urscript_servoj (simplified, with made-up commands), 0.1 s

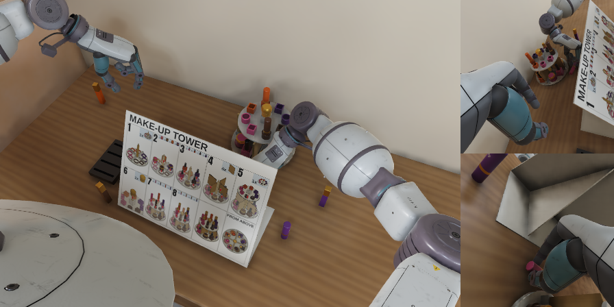R joints 93 27 -87 75 122 -78 -125, 689 18 23, 7 39 -92, -92 39 9, 3, tips 21 42 153, 24 75 155, 8 54 90. L joints 128 76 -103 105 112 -58 -31, 661 382 287, 0 0 -100, -58 81 0, 17, tips 22 -32 153, 23 -84 155, 9 -54 92. Torso joints 472. Base. Camera 134 -163 923, 54 25 -80, 40 -91 -1
right: servoj([1.6266, 0.4708, -1.5227, 1.3048, 2.1266, -1.3550, -2.1894])
right: rq_move(249)
right: set_thumb([0.021, 0.042, 0.153])
right: set_index([0.024, 0.075, 0.155])
right: set_middle([0.008, 0.054, 0.090])
left: servoj([2.2358, 1.3326, -1.7895, 1.8370, 1.9521, -1.0069, -0.5433])
left: rq_move(218)
left: set_thumb([0.022, -0.032, 0.153])
left: set_index([0.023, -0.084, 0.155])
left: set_middle([0.009, -0.054, 0.092])
set_torso([0.472])
set_base([0.000, 0.000, 0.0000])

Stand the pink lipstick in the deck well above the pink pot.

right: servoj([1.6347, 0.4765, -1.5159, 1.3187, 2.1281, -1.3606, -2.1756])
right: rq_move(255)
right: set_thumb([0.023, 0.058, 0.147])
right: set_index([0.027, 0.059, 0.149])
right: set_middle([0.008, 0.054, 0.086])
left: servoj([2.2361, 1.3333, -1.7894, 1.8379, 1.9518, -1.0070, -0.5429])
left: rq_move(219)
left: set_middle([0.009, -0.055, 0.092])
set_base([0.000, 0.000, -0.0001])
